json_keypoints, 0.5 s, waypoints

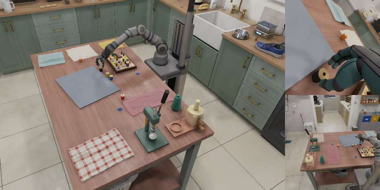R 613 -77 56, 0 0 -100, 46 -89 0, 36, tips 13 15 105, 19 63 105, 5 64 106. Base. Camera 1108 1440 1084, -39 -65 -65, -87 49 4
{"arm": {"points": [613.2, -77.1, 176.4, 600.3, -52.0, 56.5, 626.1, -101.7, 56.3], "thumb": [12.8, 15.0, 104.6], "index": [19.3, 63.2, 104.9], "middle": [5.3, 64.1, 105.7]}, "base": [0.0, 0.0, 0.000]}

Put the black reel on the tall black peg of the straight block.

{"arm": {"points": [613.4, -75.9, 156.4, 600.5, -50.7, 36.5, 626.5, -100.5, 36.4], "thumb": [12.9, 14.7, 104.6]}}
